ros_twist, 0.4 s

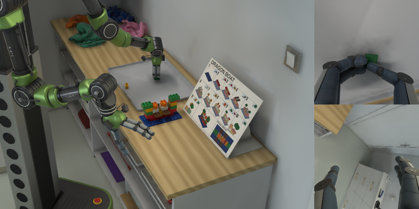R 560 -267 1074, 75 -7 -66, 66 -5 75, 126, tips 0 -75 146, 12 74 147, -12 74 147. L 309 651 785, 0 0 -100, -26 97 0, 0, tips 0 9 129, 12 -7 131, -12 -8 131. Base. Camera 1057 -1452 2106, -28 78 -56, 94 33 0

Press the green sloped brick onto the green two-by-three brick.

right_twist: {linear: {x: 0.000, y: 0.000, z: 0.000}, angular: {x: 0.00, y: 0.00, z: 0.00}}
right_gripper: {position: 0.126}
right_thumb: {thumb_x: 0.000, thumb_y: 0.000, thumb_z: 0.000}
right_index: {index_x: 0.000, index_y: 0.000, index_z: 0.000}
right_middle: {middle_x: 0.000, middle_y: 0.000, middle_z: 0.000}
left_twist: {linear: {x: 0.011, y: -0.016, z: 0.079}, angular: {x: 0.00, y: 0.00, z: -0.05}}
left_gripper: {position: 0.000}
left_thumb: {thumb_x: 0.000, thumb_y: 0.000, thumb_z: 0.000}
left_index: {index_x: 0.000, index_y: 0.000, index_z: 0.000}
left_middle: {middle_x: 0.000, middle_y: 0.000, middle_z: 0.000}
cmd_vel: {linear: {x: 0.000, y: 0.000}, angular: {z: 0.000}}
